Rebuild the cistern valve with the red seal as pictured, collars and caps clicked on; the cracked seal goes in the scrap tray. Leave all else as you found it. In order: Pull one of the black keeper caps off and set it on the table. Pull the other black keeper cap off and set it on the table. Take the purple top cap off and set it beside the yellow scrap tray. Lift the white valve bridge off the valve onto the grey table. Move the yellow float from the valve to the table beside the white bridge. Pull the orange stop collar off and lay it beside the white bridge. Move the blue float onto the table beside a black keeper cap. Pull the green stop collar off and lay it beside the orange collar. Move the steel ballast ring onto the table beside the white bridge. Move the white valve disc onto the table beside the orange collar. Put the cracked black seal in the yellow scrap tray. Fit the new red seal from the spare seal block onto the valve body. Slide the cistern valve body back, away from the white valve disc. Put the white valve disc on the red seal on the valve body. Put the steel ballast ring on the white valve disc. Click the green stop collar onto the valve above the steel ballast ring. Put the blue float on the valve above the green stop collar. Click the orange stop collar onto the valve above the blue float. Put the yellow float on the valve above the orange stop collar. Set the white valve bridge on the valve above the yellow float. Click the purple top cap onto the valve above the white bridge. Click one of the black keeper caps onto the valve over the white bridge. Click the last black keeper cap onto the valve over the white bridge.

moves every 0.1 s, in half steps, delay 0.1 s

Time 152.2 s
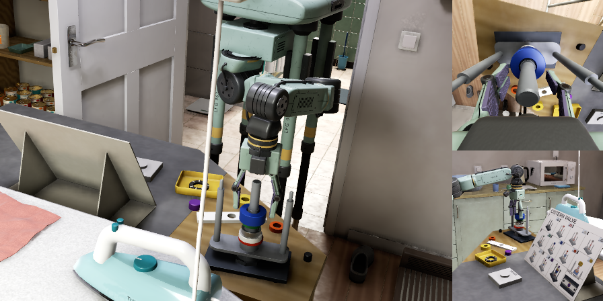C525 R531655513500600499402500519070e578614591

R552552588502502500500e582530575
R552566582502502500483e573540573
R551576576e565540573
R547580567
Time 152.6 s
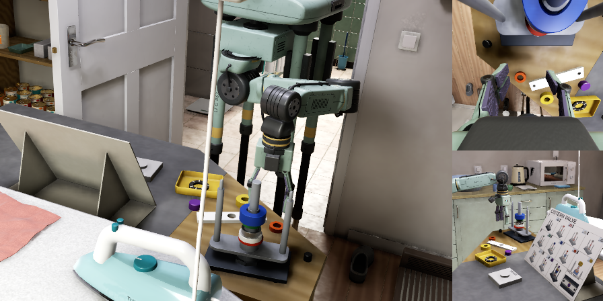C525 R541666530501600499402501520068e594621606

R537572551502502501500
R521554530
R510530514
R503512503
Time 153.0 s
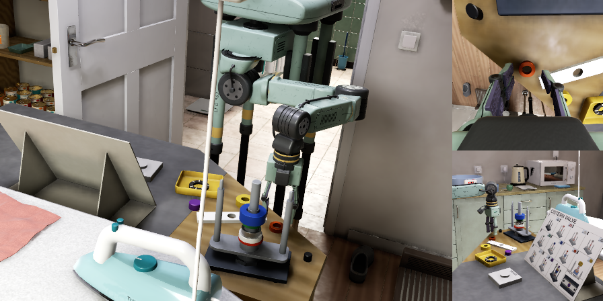C525 R548679539500600499402500521053e600628614

hold
hold
hold
R498518500
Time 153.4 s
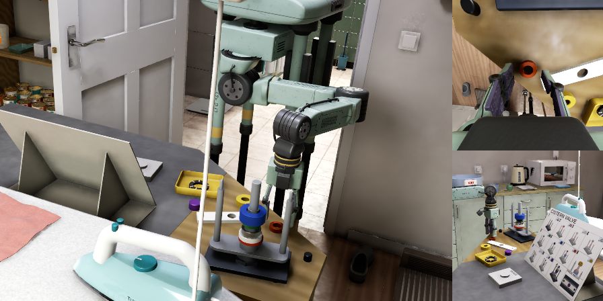C525 R548680540500600500402500521053e600628614

R498536500
R498534500
R500518500
Re500496500
